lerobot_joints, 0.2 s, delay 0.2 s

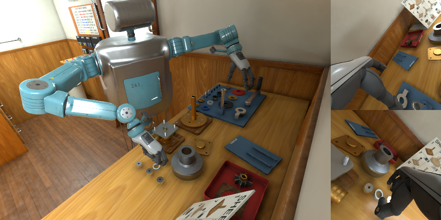R joints 102 38 -115 112 -134 50 -108, 515 -111 875, 0 -1 -100, 92 39 0, 28, tips 17 17 106, 16 76 108, 6 44 74. L joints 121 86 -98 128 76 -74 44, 444 357 1052, 0 0 -100, -100 0 0, 96, tips 15 12 123, 24 -106 124, 6 -106 125. Torso joints 276. Base. Camera 959 -231 1397, -78 33 -54, 44 89 -9
{"right_j1.pos": 102.1, "right_j2.pos": 37.7, "right_j3.pos": -114.7, "right_j4.pos": 111.9, "right_j5.pos": -134.5, "right_j6.pos": 50.5, "right_j7.pos": -107.7, "right_grip.pos": 29, "right_thumb_x.pos": 16.5, "right_thumb_y.pos": 17.2, "right_thumb_z.pos": 106.5, "right_index_x.pos": 16.5, "right_index_y.pos": 76.0, "right_index_z.pos": 107.7, "right_middle_x.pos": 6.0, "right_middle_y.pos": 43.6, "right_middle_z.pos": 73.9, "left_j1.pos": 121.4, "left_j2.pos": 85.8, "left_j3.pos": -97.5, "left_j4.pos": 128.2, "left_j5.pos": 75.5, "left_j6.pos": -73.5, "left_j7.pos": 44.4, "left_grip.pos": 100, "left_thumb_x.pos": 14.6, "left_thumb_y.pos": 12.1, "left_thumb_z.pos": 123.0, "left_index_x.pos": 24.1, "left_index_y.pos": -105.9, "left_index_z.pos": 124.2, "left_middle_x.pos": 6.4, "left_middle_y.pos": -106.3, "left_middle_z.pos": 125.1, "t1.pos": 275.8, "forward.pos": 0.0, "left.pos": 0.0, "turn_left.pos": 0.0}

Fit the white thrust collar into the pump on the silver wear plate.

{"right_j1.pos": 98.8, "right_j2.pos": 36.4, "right_j3.pos": -116.4, "right_j4.pos": 109.2, "right_j5.pos": -139.0, "right_j6.pos": 48.2, "right_j7.pos": -105.3, "right_grip.pos": 29, "right_thumb_x.pos": 16.5, "right_thumb_y.pos": 16.9, "right_thumb_z.pos": 106.4, "right_index_x.pos": 16.3, "right_index_y.pos": 76.6, "right_index_z.pos": 107.6, "right_middle_x.pos": 6.0, "right_middle_y.pos": 43.6, "right_middle_z.pos": 74.4, "left_j1.pos": 121.3, "left_j2.pos": 85.8, "left_j3.pos": -97.6, "left_j4.pos": 128.2, "left_j5.pos": 75.5, "left_j6.pos": -73.5, "left_j7.pos": 44.5, "left_grip.pos": 100, "left_thumb_x.pos": 14.7, "left_thumb_y.pos": 12.1, "left_thumb_z.pos": 123.2, "left_index_x.pos": 24.2, "left_index_y.pos": -105.4, "left_index_z.pos": 124.3, "left_middle_x.pos": 6.3, "left_middle_y.pos": -106.5, "left_middle_z.pos": 125.1, "t1.pos": 276.1, "forward.pos": 0.1, "left.pos": -0.2, "turn_left.pos": 0.0}
